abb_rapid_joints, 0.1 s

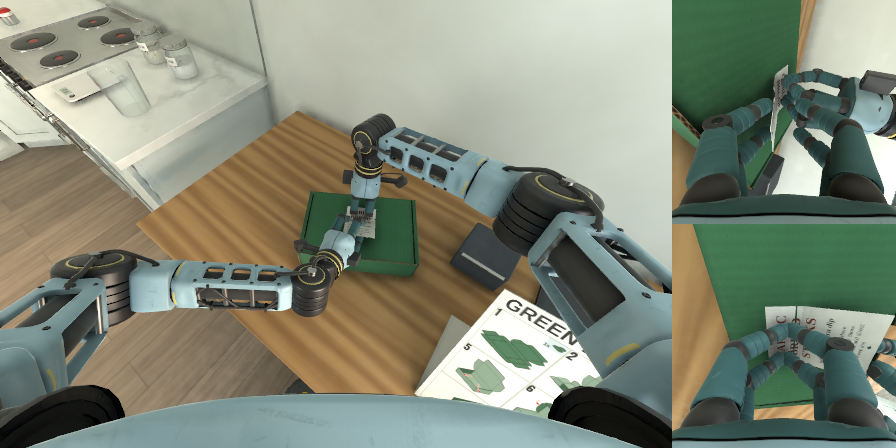R joints 71 13 -83 60 -103 84 53, 540 -63 86, -7 4 -100, -99 12 8, 0, tips 19 -1 128, 19 8 130, -19 4 130, -19 -5 129. L joints 49 29 -96 112 -20 -64 -86, 464 -39 114, 82 -38 -42, 43 -6 90, 22, tips 19 19 131, 19 -19 131, -19 -21 132, -19 19 131. Torso joints 793. Base. Head 0 56. Camera 124 0 641, 56 0 -83, 0 -100 0
T_ROB_R: MoveAbsJ [70.6,13.4,-83.1,60.1,-102.9,83.6,53.1], vmax, fine, tool0;
T_ROB_R: g_MoveTo 0.0;
T_ROB_R: Set_thumb [18.6,-1.2,127.8];
T_ROB_R: Set_index [18.6,8.1,129.6];
T_ROB_R: Set_middle [-18.6,4.4,129.8];
T_ROB_R: Set_ring [-18.6,-5.0,129.2];
T_ROB_L: MoveAbsJ [48.5,28.5,-96.4,112.5,-20.5,-63.7,-85.9], vmax, fine, tool0;
T_ROB_L: g_MoveTo 22.1;
T_ROB_L: Set_thumb [18.7,19.1,131.0];
T_ROB_L: Set_index [18.6,-19.2,131.1];
T_ROB_L: Set_middle [-18.6,-21.3,132.1];
T_ROB_L: Set_ring [-18.6,18.9,130.9];
Set_torso [793.3];
Set_base [0.0,0.0,0.0];
Set_head [0.1,56.0];

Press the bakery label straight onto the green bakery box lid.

T_ROB_R: MoveAbsJ [70.3,13.7,-83.2,60.2,-103.1,82.9,52.8], vmax, fine, tool0;
T_ROB_R: Set_thumb [18.6,18.6,114.6];
T_ROB_R: Set_index [18.6,-27.9,103.6];
T_ROB_R: Set_middle [-18.6,-29.4,103.2];
T_ROB_R: Set_ring [-18.6,27.7,104.0];
T_ROB_L: MoveAbsJ [48.4,29.5,-96.6,114.6,-20.6,-64.7,-86.2], vmax, fine, tool0;
T_ROB_L: g_MoveTo 22.5;
T_ROB_L: Set_thumb [18.7,18.4,130.2];
T_ROB_L: Set_index [18.6,-20.0,130.7];
T_ROB_L: Set_middle [-18.6,-17.9,131.1];
T_ROB_L: Set_ring [-18.6,18.7,130.5];
Set_base [0.0,0.1,0.0];
